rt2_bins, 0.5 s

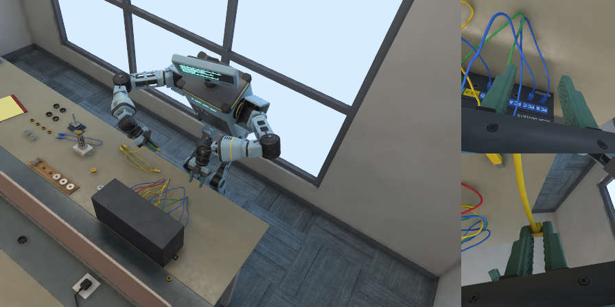R 445 -115 146, -29 67 -69, -92 -39 1, 13. L 512 220 175, 33 3 -94, -9 100 0, 50. Base. Camera 1414 835 1568, -62 -31 -72, -55 82 12

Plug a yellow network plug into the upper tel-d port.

0 133 143 219 139 132 80 255 126 91 123 123 184 175 140 128 128 128
